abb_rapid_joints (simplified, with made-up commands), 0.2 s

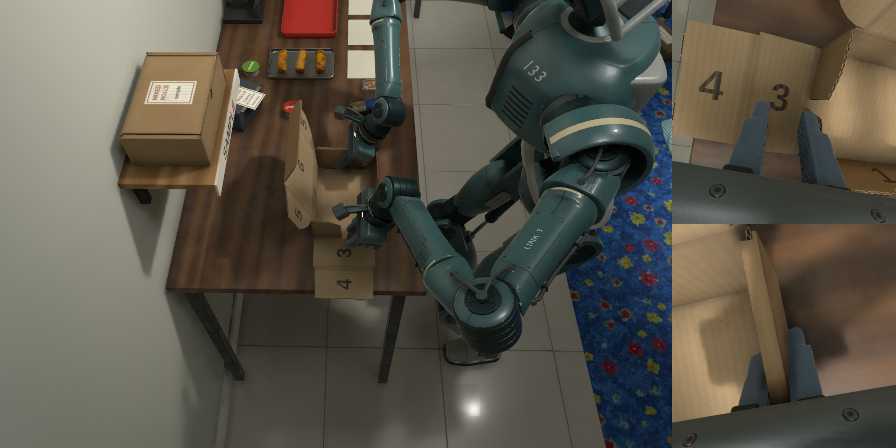R joints 82 26 -121 110 -146 67 -71, 453 -92 26, 53 0 -85, -1 -100 0, 9. L joints 84 54 -107 125 -127 62 -99, 426 172 104, 38 -13 -91, -3 -99 13, 24. Torso joints 409. Base. Camera 442 764 1078, 2 -54 -84, -100 0 -2
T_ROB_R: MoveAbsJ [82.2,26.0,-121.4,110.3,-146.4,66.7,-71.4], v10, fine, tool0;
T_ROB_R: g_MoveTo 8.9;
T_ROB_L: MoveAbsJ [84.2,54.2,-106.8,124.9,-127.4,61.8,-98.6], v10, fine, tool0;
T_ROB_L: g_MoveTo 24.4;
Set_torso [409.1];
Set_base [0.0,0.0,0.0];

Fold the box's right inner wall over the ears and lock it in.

T_ROB_R: MoveAbsJ [81.9,25.9,-121.6,110.2,-147.5,66.8,-70.9], v10, fine, tool0;
T_ROB_R: g_MoveTo 6.6;
T_ROB_L: MoveAbsJ [87.7,67.1,-105.3,119.0,-101.8,52.6,-125.6], v400, fine, tool0;
Set_base [0.2,0.0,0.0];
